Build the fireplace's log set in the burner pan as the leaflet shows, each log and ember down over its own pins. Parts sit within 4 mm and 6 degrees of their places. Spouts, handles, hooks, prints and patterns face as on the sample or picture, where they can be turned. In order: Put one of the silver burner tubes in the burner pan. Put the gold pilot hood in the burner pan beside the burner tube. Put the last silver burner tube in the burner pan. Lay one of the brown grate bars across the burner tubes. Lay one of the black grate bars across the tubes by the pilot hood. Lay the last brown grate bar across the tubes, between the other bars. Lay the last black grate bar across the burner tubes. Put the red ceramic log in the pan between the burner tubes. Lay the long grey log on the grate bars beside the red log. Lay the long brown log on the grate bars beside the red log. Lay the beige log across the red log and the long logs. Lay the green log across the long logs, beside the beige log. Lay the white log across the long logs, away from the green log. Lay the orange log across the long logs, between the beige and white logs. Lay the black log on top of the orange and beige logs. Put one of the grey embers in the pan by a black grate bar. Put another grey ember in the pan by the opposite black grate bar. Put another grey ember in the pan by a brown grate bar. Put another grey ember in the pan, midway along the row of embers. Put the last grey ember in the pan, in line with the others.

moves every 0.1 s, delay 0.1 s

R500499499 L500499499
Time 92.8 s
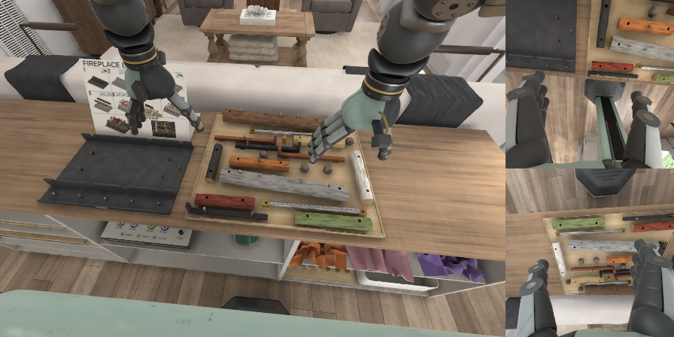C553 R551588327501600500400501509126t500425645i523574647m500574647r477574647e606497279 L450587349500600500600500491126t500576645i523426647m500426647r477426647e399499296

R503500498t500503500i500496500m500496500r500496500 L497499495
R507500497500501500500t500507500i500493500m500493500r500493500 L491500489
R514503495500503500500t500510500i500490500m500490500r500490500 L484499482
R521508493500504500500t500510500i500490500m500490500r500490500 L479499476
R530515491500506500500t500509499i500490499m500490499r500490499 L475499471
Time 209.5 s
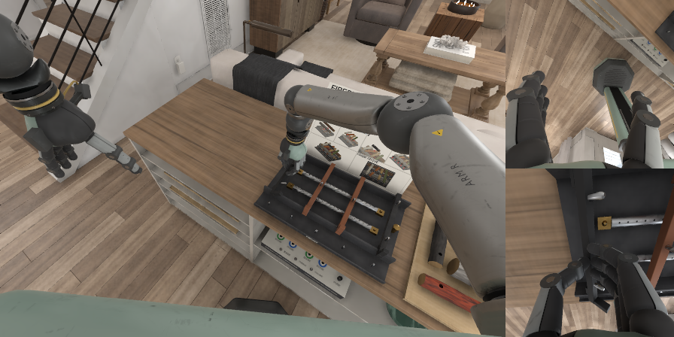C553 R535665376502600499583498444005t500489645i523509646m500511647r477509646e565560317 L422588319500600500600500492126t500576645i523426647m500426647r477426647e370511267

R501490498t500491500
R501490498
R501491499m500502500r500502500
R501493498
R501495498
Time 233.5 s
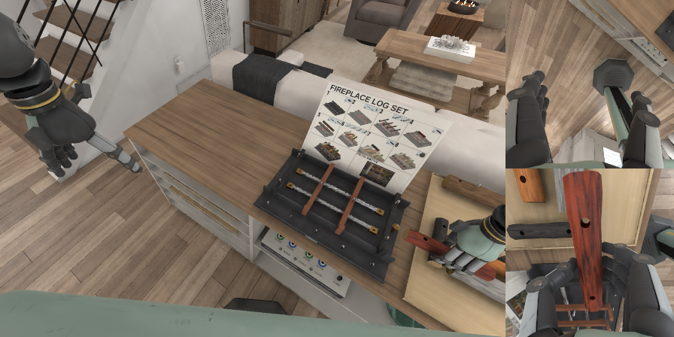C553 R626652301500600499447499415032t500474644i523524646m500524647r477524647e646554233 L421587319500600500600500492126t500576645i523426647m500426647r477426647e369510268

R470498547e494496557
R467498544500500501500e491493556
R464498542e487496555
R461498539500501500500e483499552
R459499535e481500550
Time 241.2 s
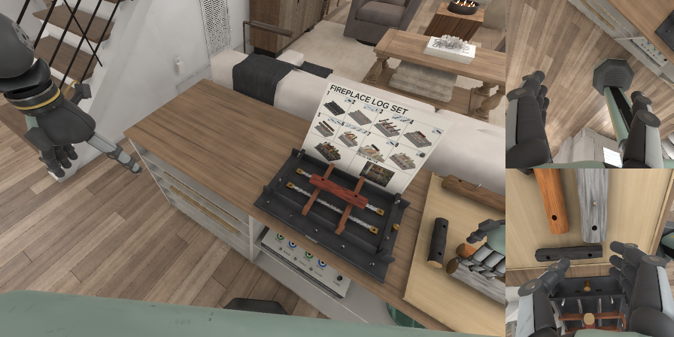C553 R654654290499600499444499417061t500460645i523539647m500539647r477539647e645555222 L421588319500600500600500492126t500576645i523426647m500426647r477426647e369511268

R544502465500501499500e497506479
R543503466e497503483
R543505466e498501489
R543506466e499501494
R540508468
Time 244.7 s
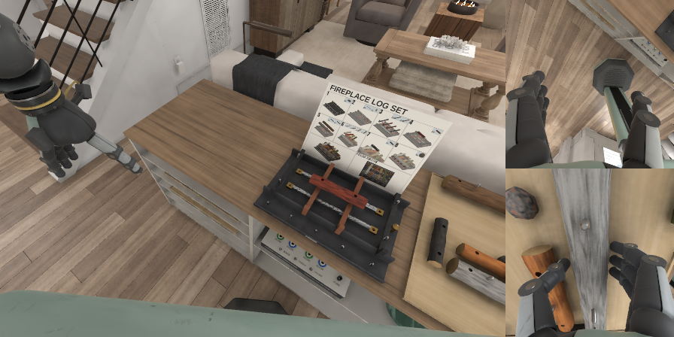C553 R694674259499600499442499418058t500461645i523537647m500537647r477537647e645556224 L421588320500600500600500492126t500576645i523426647m500426647r477426647e369511268

Rt500511500i500489500m500489500r500489500
Rt500505500i500497500m500497500r500497500
Rt500508498i500497499m500497499r500497499
Rt500520494i500491498m500491498r500491498
Rt500531488i500484496m500484496r500484496
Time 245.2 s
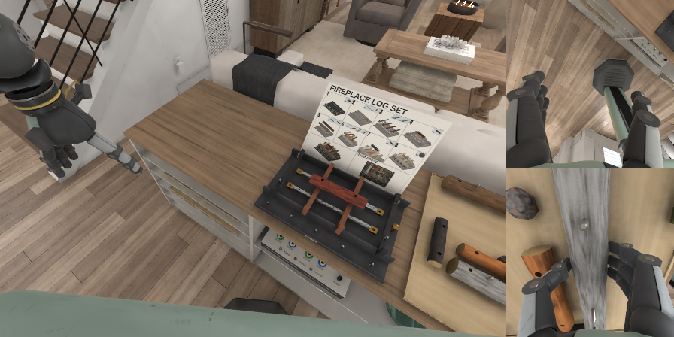C553 R694674259499600499442499418048t500467645i523533647m500533647r477533647e645556224 L421588320500600500600500492126t500576645i523426647m500426647r477426647e369511268

Rm500483496r500483496
Rt500531488i500481495m500480495r500480495
Ri500480495
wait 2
R499494499
R499489499
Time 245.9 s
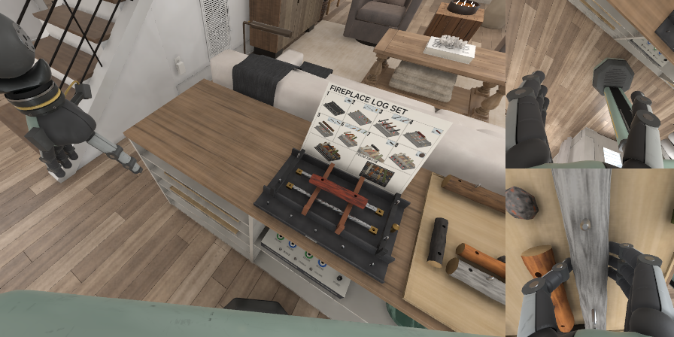C553 R694674259499600499442499418047t500468644i523532646m500532647r477532647e645556223 L421588320500600500600500492126t500576645i523426647m500426647r477426647e369511268

R499479500
R497470500
R491463503
R484463508
R474469515
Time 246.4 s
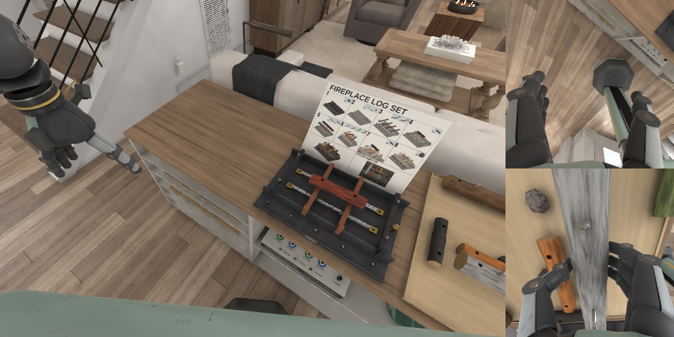C553 R691659261499600499442499418047t500468644i523532646m500532647r477532647e644554215 L421588320500600500600500492126t500576645i523426647m500426647r477426647e369511268

R465477520
R458483524
R453486526e500503498
R451487527
R451488528
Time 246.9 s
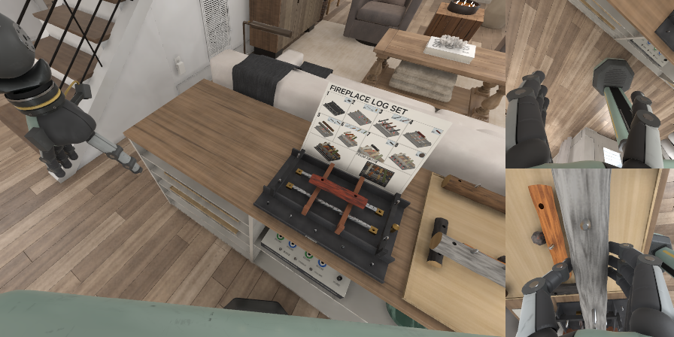C553 R668651274500600499442499418047t500468644i523532646m500532647r477532647e643554211 L421588320500600500600500492126t500576645i523426647m500426647r477426647e369511268

R451489527
R451489528
R451489528
R451490527
R450490528
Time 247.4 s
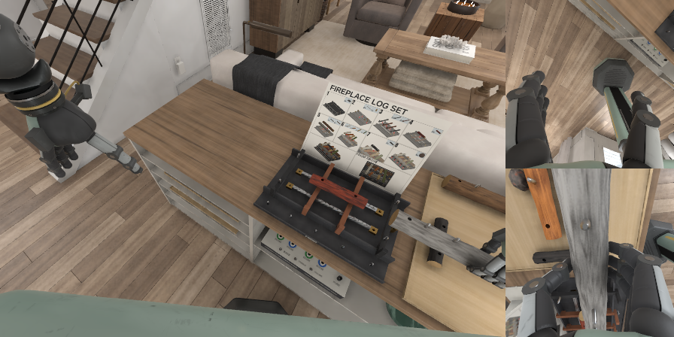C553 R640647291500600499442499418047t500468644i523532646m500532647r477532647e645553221 L421588319500600500600500492126t500576645i523426647m500426647r477426647e369511268

R451491528
R451492528
R450494527
R451496527
R451496528e493498550 Le501500501
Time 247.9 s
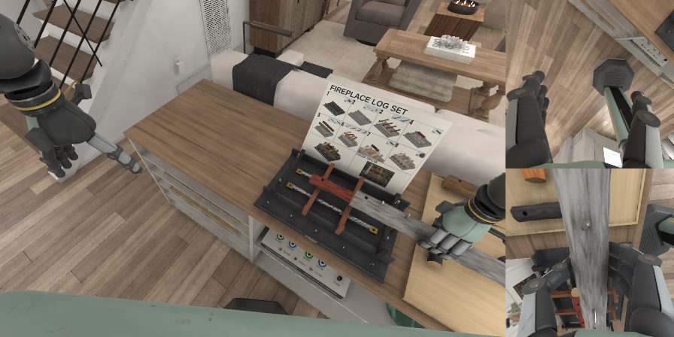C553 R616646305500600499442499418047t500468644i523532646m500532647r477532647e645553242 L421588319500600500600500492126t500576645i523426647m500426647r477426647e369511268

R451496528e490497552
R451496528500500501500e485494553 Le501500501
R450497527e481488554 Le501499501
R452496528500499500500e477486553
R451497528e472484553
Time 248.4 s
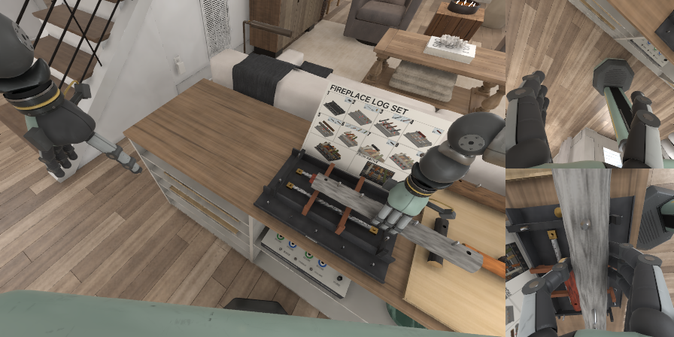C553 R588645322500600498443499418047t500468644i523532646m500532647r477532647e636549270 L421587319500600500600500492126t500576645i523426647m500426647r477426647e369511267

R452498527e469487549
R454499525e466493545
R460502521e468501537
R468507517e475503528
R479513512
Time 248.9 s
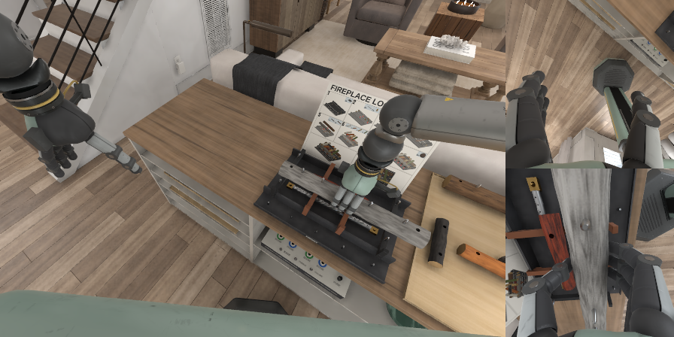C553 R567649334500600498443499418047t500468644i523532646m500532647r477532647e620546292 L422588319500600500600500492126t500576645i523426647m500426647r477426647e370511267

R489515506
R496514501
R500510499
R501505499
R500501499500499500500
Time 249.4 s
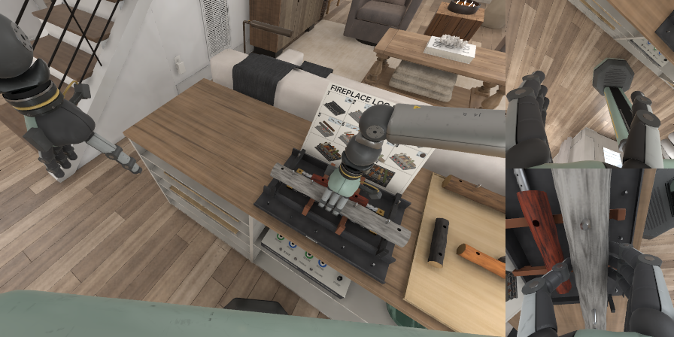C553 R565656335500600498443499418047t500468644i523532646m500532647r477532647e617551295 L421588319500600500600500492126t500576645i523426647m500426647r477426647e369511267

hold
hold
hold
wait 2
R501497498
hold
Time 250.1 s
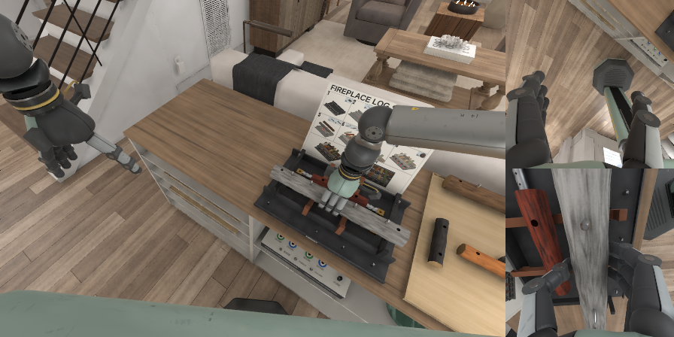C553 R565656335500600498444499417047t500468644i523532646m500532647r477532647e617551295 L421588319500600500600500492126t500576645i523426647m500426647r477426647e369511267

R501497499
hold
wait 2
R500498499
R500500499
R500502499
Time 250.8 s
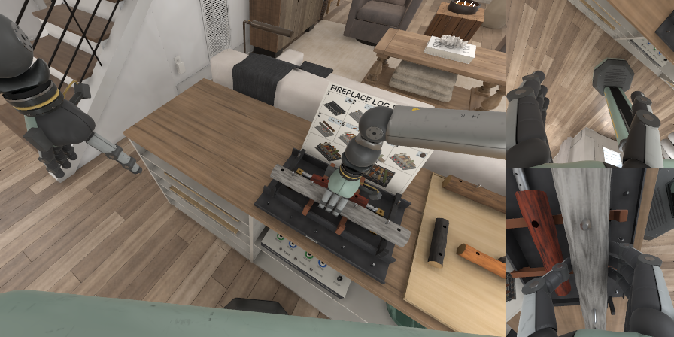C553 R565657335500600498444498417047t500468644i523532646m500532647r477532647e617551295 L421588319500600500600500492126t500576645i523426647m500426647r477426647e369511267

R501504499501500501500
R501505499
R501506498
R500507499
R499507499
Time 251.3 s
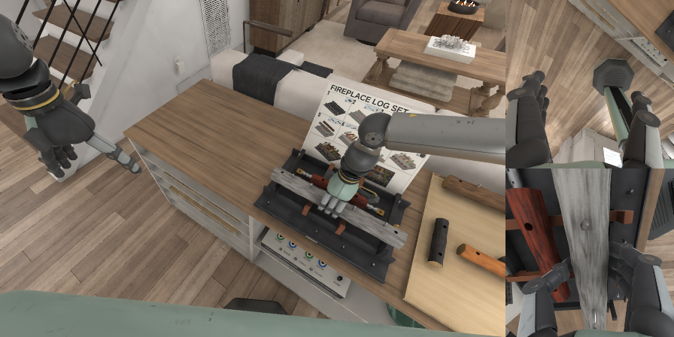C553 R565661335499600499444499417047t500468644i523532646m500532647r477532647e617554295 L421588319500600500600500492126t500576645i523426647m500426647r477426647e369511267

R499505499
R500502499
hold
hold
R500501499t500523493i500485497m500485497r500485497
Rt500508498i500495499m500495499r500495499
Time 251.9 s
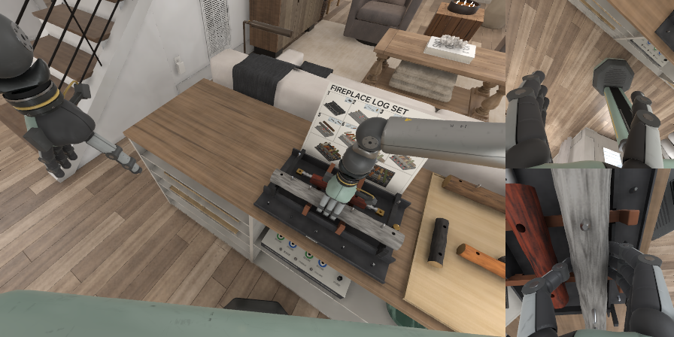C553 R565663336499600499444499417047t500468644i523532646m500532647r477532647e616555296 L421588319500600500600500492126t500576645i523426647m500426647r477426647e369511267

Rt500499500i500501500m500501500r500501500
hold
Ri500501500m500501500r500501500
Rt500500499i500501500m500501500r500501500
Rt500498500i500503500m500503500r500503500
Rt500493500i500507500m500507500r500507500
Rt500491501i500506500m500506500r500506500
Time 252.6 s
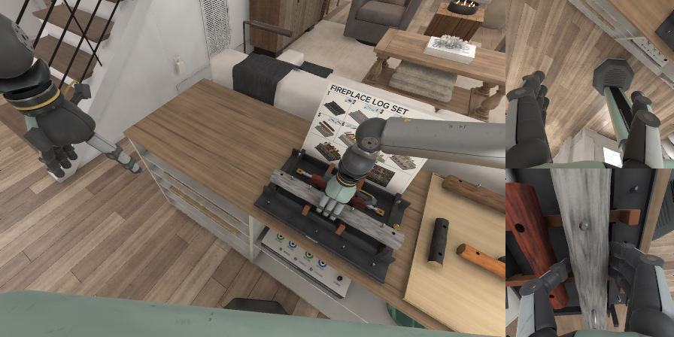C553 R565664335499600499444499417055t500464644i523537646m500537647r477537647e616555296 L422588319500600500600500492126t500576645i523426647m500426647r477426647e369511267

Rt500494501i500503500
Ri500501500m500501500r500501500
hold
R501498499
R501496499t500501500
R500492499
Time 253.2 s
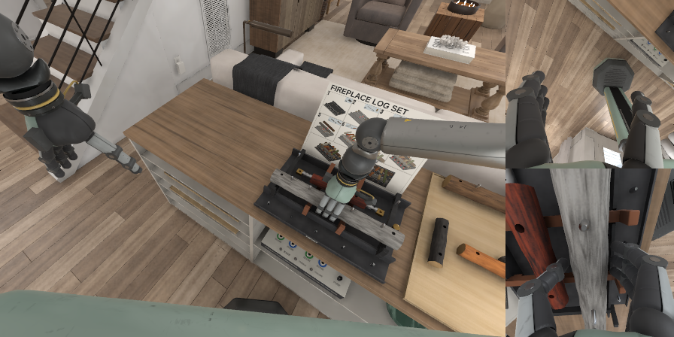C553 R565663335499600499444499417065t500458645i523540646m500540647r477540647e617555296 L422588319500600500600500492126t500576645i523426647m500426647r477426647e369511267

R500485499
R502478499
R506472499
R512469501e507480493
R520471503e509483490
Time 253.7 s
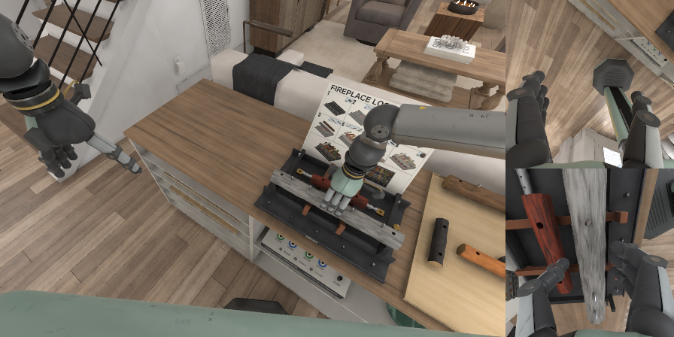C553 R568651336499600499444499417064t500458645i523540646m500540647r477540647e620549293 L422588319500600500600500492126t500576645i523426647m500426647r477426647e369511267

R529475504e511487487
R538485506
R545493508
R545504507
R541510506501500499500
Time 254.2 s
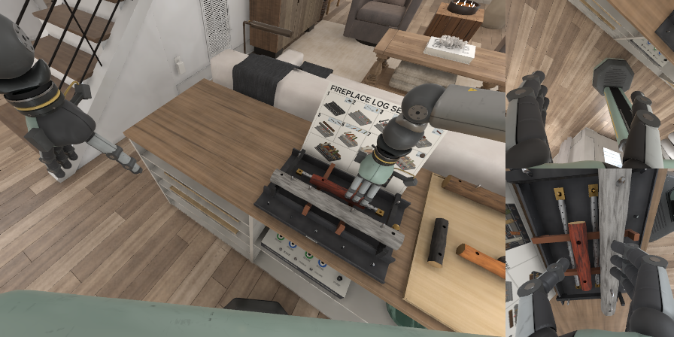C553 R590646340499600499444498418064t500458645i523540646m500540647r477540647e627545284 L421588319500600500600500492126t500576645i523426647m500426647r477426647e369511267

R533512505
R525511504
R515508502
R508506500
hold
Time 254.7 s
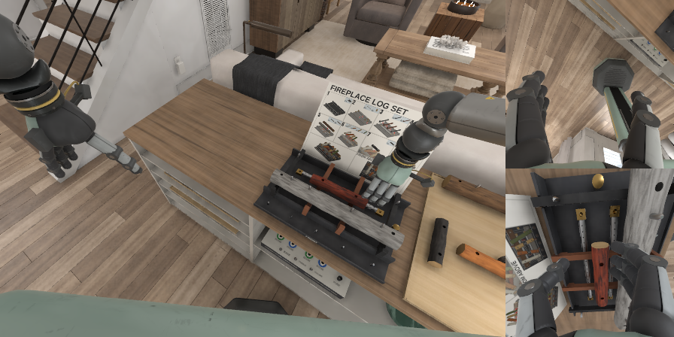C553 R600651342499600500443499418064t500458645i523540646m500540647r477540647e629548281 L421588319500600500600500492126t500576645i523426647m500426647r477426647e369511267

hold
hold
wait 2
B498495503
B493485509
B488474515
